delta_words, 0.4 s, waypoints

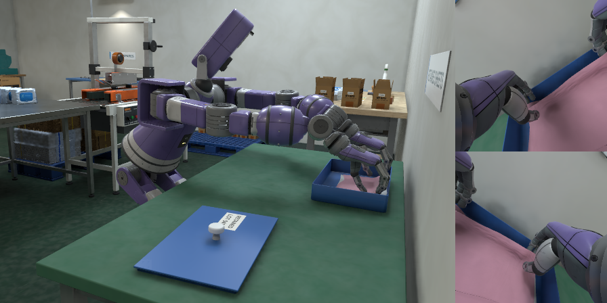R 412 344 1009, 25 96 -12, 88 -28 -39, 24, tips 15 27 124, 21 66 125, 4 67 125, -12 67 121. L 493 344 1185, 25 96 -11, -88 27 39, 25, tips 15 -27 124, 21 -67 125, 4 -67 125, -12 -67 122. Base. Camera 386, 1 24 97, 100 -3 0

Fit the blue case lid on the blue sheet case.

R left 10 up 46 away 4 open 1t500500500i500501500m500500500r500500500 L left 10 up 46 away 5t500500500i500500500m500500500r500500500
